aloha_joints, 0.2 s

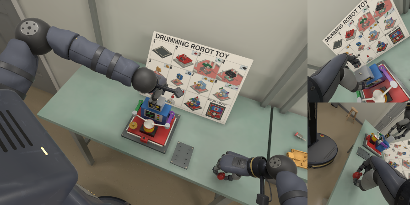R joints 106 87 -121 105 125 -64 -80, 394 -376 843, 0 0 -100, 11 99 0, 9, tips 15 30 124, 16 64 125, 7 44 66, -9 41 58, -21 40 53. L joints 112 8 -107 98 72 -74 96, 534 -55 963, 0 0 -100, -100 -3 0, 53, tips 15 -12 124, 24 -81 125, 7 -81 125, -10 -40 66, -22 -39 60. Torso joints 617. Base. Camera 65 -207 1591, 56 20 -80, 40 -92 5
[1.961, 0.145, -1.874, 1.717, 1.259, -1.300, 1.679, 0.55, 0.015, -0.012, 0.124, 0.024, -0.081, 0.125, 0.007, -0.081, 0.125, -0.010, -0.040, 0.066, -0.022, -0.039, 0.060, 1.847, 1.520, -2.104, 1.827, 2.176, -1.119, -1.391, 0.09, 0.015, 0.030, 0.124, 0.016, 0.064, 0.125, 0.007, 0.044, 0.066, -0.009, 0.041, 0.058, -0.021, 0.040, 0.053, 0.617, 0.000, 0.000, 0.000]

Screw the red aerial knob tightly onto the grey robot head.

[1.959, 0.305, -1.814, 1.817, 1.235, -1.197, 1.722, 0.60, 0.015, -0.008, 0.124, 0.023, -0.085, 0.125, 0.007, -0.085, 0.125, -0.010, -0.039, 0.066, -0.021, -0.039, 0.060, 1.909, 1.447, -2.048, 1.828, 2.216, -1.252, -1.387, 0.00, 0.016, 0.042, 0.120, 0.017, 0.052, 0.121, 0.007, 0.044, 0.064, -0.010, 0.041, 0.058, -0.021, 0.041, 0.052, 0.617, 0.000, 0.000, 0.000]
